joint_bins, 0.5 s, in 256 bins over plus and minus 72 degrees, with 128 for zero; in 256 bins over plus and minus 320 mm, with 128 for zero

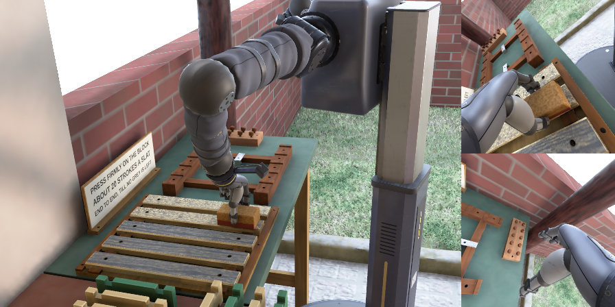R joints 45 70 -37 144 56 -91 61, 408 -252 285, 0 0 -100, 100 0 0, 96, tips 15 -12 123, 21 106 124, 4 106 125, -13 107 122, -28 104 102. L joints 28 93 -89 131 82 -13 -52, 211 275 42, 1 0 -100, -28 96 0, 48, tips 13 -14 124, 24 -77 125, 7 -77 125, -10 -43 56, -22 -42 51. Torso joints 774. Base. Camera -424 1211 691, 52 -76 -39, -83 -55 -5

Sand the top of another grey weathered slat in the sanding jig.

127 128 128 128 128 128 128 255 128 128 128 128 128 128 128 128 128 128 128 128 128 128 128 151 131 88 136 57 135 187 86 128 128 128 128 128 128 128 128 128 128 128 128 128 128 128 128 128 128 128
